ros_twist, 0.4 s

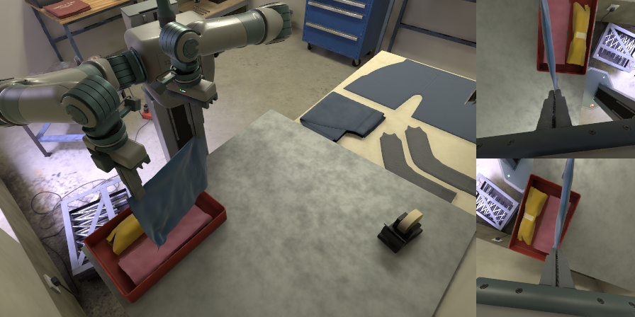R 632 -374 328, 0 0 -100, 91 42 0, 2. L 536 -158 329, -1 0 -100, -91 -42 0, 3. Base. Camera 1130 -391 887, -58 35 -73, 56 83 -5

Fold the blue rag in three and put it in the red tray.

right_twist: {linear: {x: -0.051, y: -0.119, z: -0.021}, angular: {x: -0.01, y: 0.00, z: -0.21}}
right_gripper: {position: 0.003}
left_twist: {linear: {x: 0.004, y: -0.100, z: -0.021}, angular: {x: 0.02, y: -0.01, z: -0.21}}
left_gripper: {position: 0.003}
cmd_vel: {linear: {x: 0.000, y: 0.000}, angular: {z: 0.000}}
